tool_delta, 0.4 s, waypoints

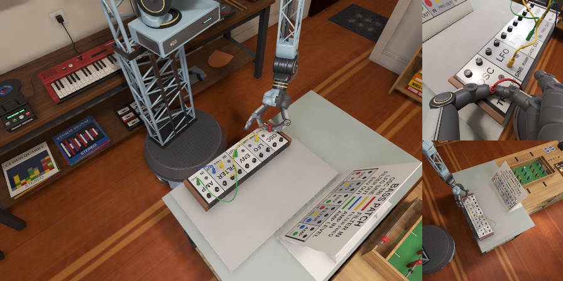R 198 917 686, -22 73 -65, -95 -1 31, 5, tips 0 -16 157, 30 94 176, 0 12 159, -30 94 176. Base. Camera 1787, -5 82 57, 100 6 0

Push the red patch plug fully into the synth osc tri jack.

R499501501500500500495t500517490i500500501m500474483r500500500
